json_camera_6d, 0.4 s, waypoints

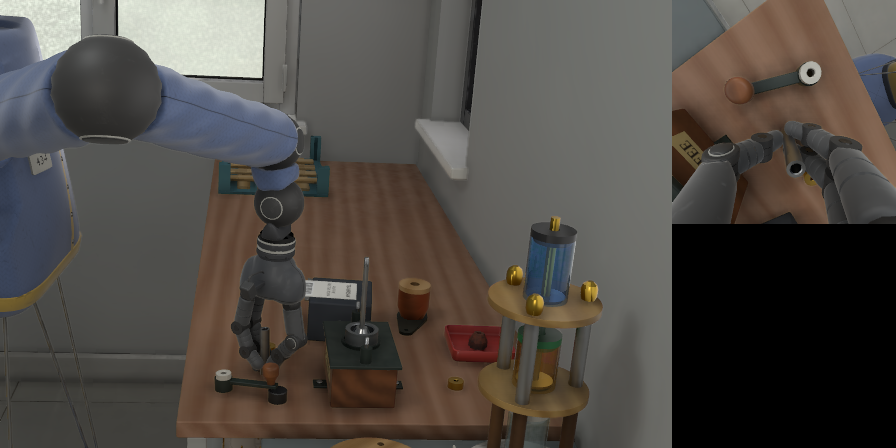R -110 214 1584, -9 94 32, -84 -24 48, 0, tips 0 -12 176, 15 10 178, -15 10 178. Base. Camera 737, 6 -95 -31
{"arm": {"position": [-0.110, 0.214, 1.584], "rotation": [-0.530, 0.232, -0.815, -0.843, -0.242, 0.479], "gripper": 0.000, "thumb": [0.000, -0.012, 0.176], "index": [0.015, 0.010, 0.178], "middle": [-0.015, 0.010, 0.178]}, "base": [0.000, 0.000, 0.000]}

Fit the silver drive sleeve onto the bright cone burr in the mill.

{"arm": {"position": [-0.102, 0.180, 1.576], "rotation": [-0.476, 0.247, -0.844, -0.875, -0.228, 0.426], "gripper": 0.000, "thumb": [0.000, -0.004, 0.173], "index": [0.015, 0.003, 0.175], "middle": [-0.015, 0.004, 0.176]}, "base": [0.000, 0.000, 0.000]}
